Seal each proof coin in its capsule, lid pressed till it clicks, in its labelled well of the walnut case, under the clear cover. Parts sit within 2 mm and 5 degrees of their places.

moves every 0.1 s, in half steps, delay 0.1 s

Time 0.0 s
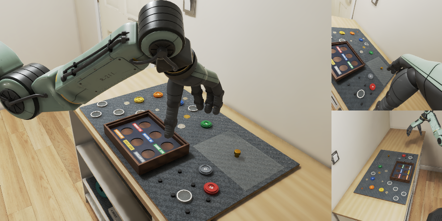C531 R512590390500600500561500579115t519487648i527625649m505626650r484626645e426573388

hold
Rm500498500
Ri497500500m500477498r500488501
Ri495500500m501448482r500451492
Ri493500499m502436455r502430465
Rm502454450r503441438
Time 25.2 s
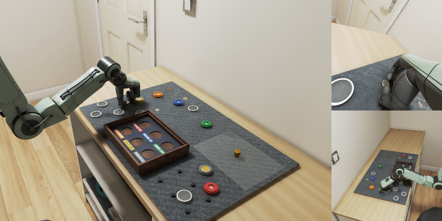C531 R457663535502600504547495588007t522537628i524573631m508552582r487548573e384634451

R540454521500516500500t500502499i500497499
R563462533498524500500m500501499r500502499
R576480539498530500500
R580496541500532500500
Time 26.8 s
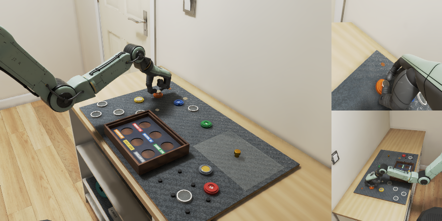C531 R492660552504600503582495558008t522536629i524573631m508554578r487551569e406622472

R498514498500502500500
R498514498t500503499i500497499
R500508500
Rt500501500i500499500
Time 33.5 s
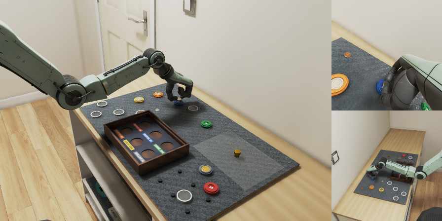C531 R515661534504600502591496542006t522537629i524571631m508553579r486550571e417617469

R500508500i500498499
Rt500501500i500499500
R500498500t500499500i500501500
hold
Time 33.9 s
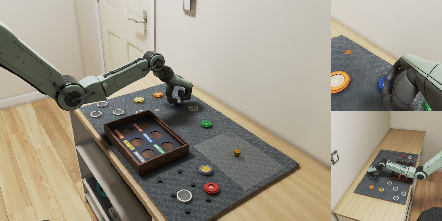C531 R515663534504600502591496542006t522537629i524571631m508554580r486550571e416618469

Rt500498500i500502500
Rt500497500i499506500m500499504r500499504
Rt500498500m500499506r500499506
Rt501500500m500500507r500499506
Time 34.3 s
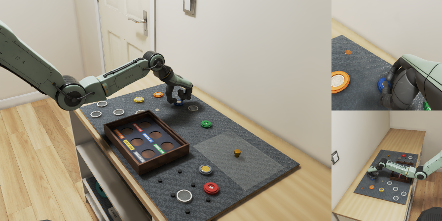C531 R515662534504600502591496542011t522534629i524575631m508553582r486550573e416618469

Rm500500505r500499505
R500498502m500500503
R500492504m500500502
R497486512
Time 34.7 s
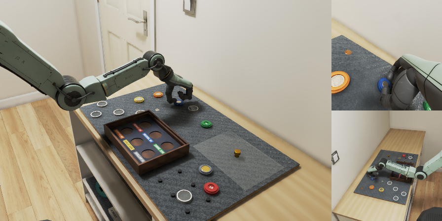C531 R515662534504600502591496542011t523535629i523578631m508552588r486548579e417617469

R490486531
R486488553
R479490574
R476492588
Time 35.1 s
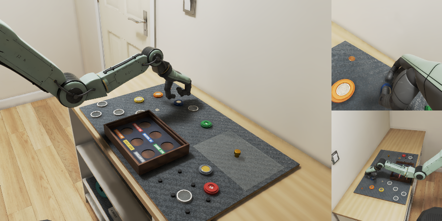C531 R513659543504600502591496542011t523535629i523578631m508553589r486548579e417614475

R473496592
R474498590
R477502580
R483506562
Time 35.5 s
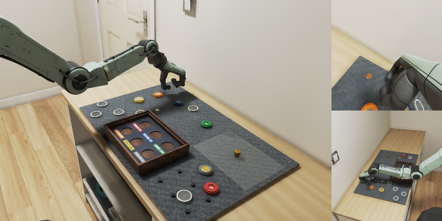C531 R507659563504600501591496542011t523535629i523578631m508553589r486548579e418607487

R489508541
R494508521
R497504510
R500500502
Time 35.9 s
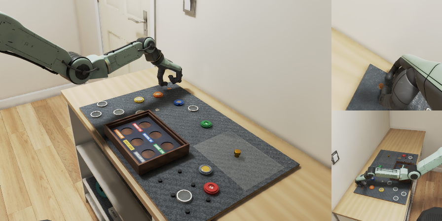C531 R505661571504600501591496542011t523535629i523578631m508553589r486548579e418604491

hold
hold
R500506500
R500514500500498500500
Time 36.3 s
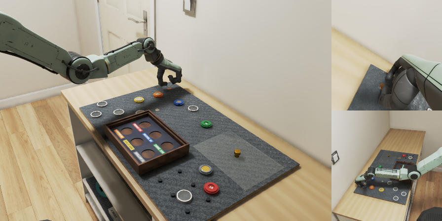C531 R505661571504600502591496542011t523535629i523578631m508553589r486548579e418604491

R500516500
R500516500
R500518500
R500520500t500501500i501498499
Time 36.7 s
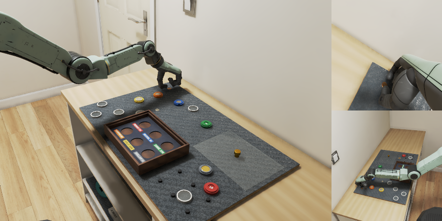C531 R505665571504600502590496543011t523535629i523578631m508553589r486548579e418603491

R500514500t500505500i501494499
hold
Rt500504500i500495500
Rt500502500i500496500
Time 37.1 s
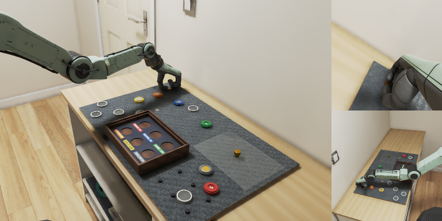C531 R505666571504600502590496543005t522538628i524572630m508553589r486548579e419603491

Rt500502500i500496500
Rt500498500i500500501
R500506498t500500499i500498499m500500499
Rt501503498i501497498m500500496r500500497
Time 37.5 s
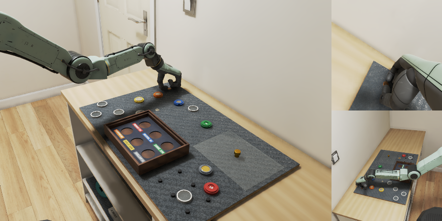C531 R505666571504600502590496543005t522537628i524570630m508553589r486548579e419603491

Rt500506498i501494497
Ri501494498m500500496r500500496
R500504498m500500496r500500497
R500496496m500500496r500500497
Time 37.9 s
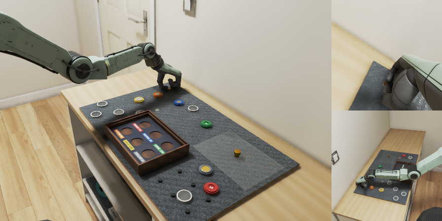C531 R505666571504600502590496543004t522538628i524570630m508553584r486549575e419603491

R503486490m500500496r500501497
R513476471t501505498i501495497m500500496r500501497
R522474446500502500500t501503499i501497498m500500496r500501497
R531478423m500501498
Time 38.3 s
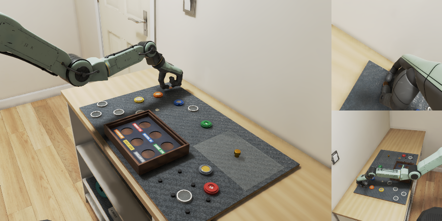C531 R508662565504600502591495542005t523538629i524569631m508553578r486550571e418607486

R536482410r500501498
R537486404500502500500t500505498
R537488404i500496498m500500499r500501498
R537488404t500506498
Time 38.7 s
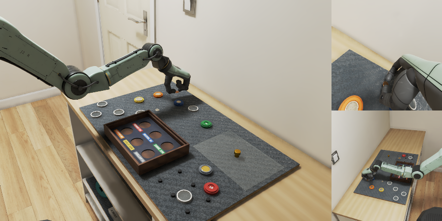C531 R516658544505600502591495541005t523538629i525570630m508554578r486551569e419613475

R535490401498502502500t500505498m500500498r500501499
R531492401t500504498r500501499
R531492401500502500500i500497499
R530494399i501496498m500500501
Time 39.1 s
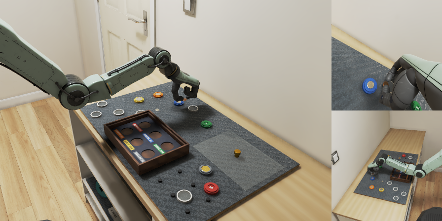C531 R523656522504600502592495540005t522538629i524570631m508554576r486552568e420617464

R528494398t500505498
R525496400498502500500i501495498m500501500
R526496398t501506497i501494497m500500499
R524496398500502502500
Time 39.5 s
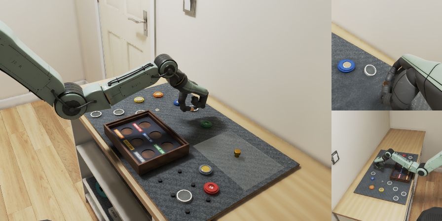C531 R529655499505600502592495539005t522538629i524570631m508554576r486552567e421619454

R522496398t501505498i501495498
R520496398500502500500t500506498i501494497
R516498397
R514500397498502500500t500507498i501493497
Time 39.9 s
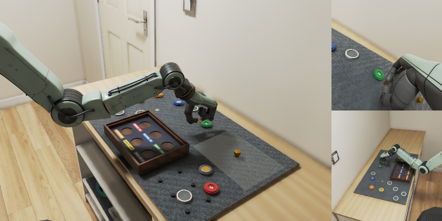C531 R534654475504600502592495538005t522538629i524570631m508554576r486552567e423619445

R512498397t500507497
R510498396500502500500
R510500396
R508502396500502500500
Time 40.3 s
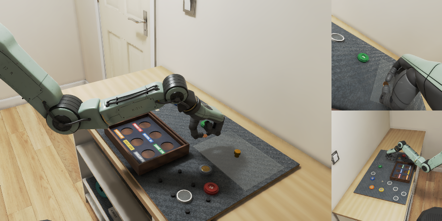C531 R536654452504600502593495537005t522538629i524569631m508554576r486552567e424619435

R504502396
R502502396498502502500
R502504396
R500508397500502500500
